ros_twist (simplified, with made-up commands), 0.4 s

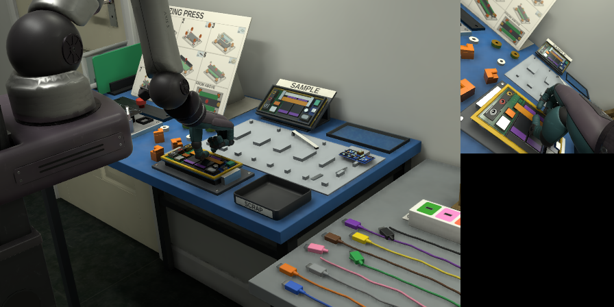R 418 90 26, 4 5 -100, 98 20 5, 4, tips 18 34 107, 18 61 108, 6 44 74, -10 40 66, -21 39 60. Base. Camera -308 -952 617, 54 73 -42, 78 -63 -8

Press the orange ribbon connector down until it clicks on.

twist: {linear: {x: 0.003, y: 0.000, z: 0.023}, angular: {x: 0.00, y: 0.00, z: 0.00}}
gripper: {position: 0.013}
thumb: {thumb_x: 0.001, thumb_y: -0.003, thumb_z: 0.000}
index: {index_x: 0.000, index_y: 0.000, index_z: 0.000}
middle: {middle_x: 0.000, middle_y: 0.000, middle_z: 0.000}
ring: {ring_x: 0.000, ring_y: 0.000, ring_z: 0.000}
little: {little_x: 0.000, little_y: 0.000, little_z: 0.000}
cmd_vel: {linear: {x: 0.000, y: 0.000}, angular: {z: 0.000}}
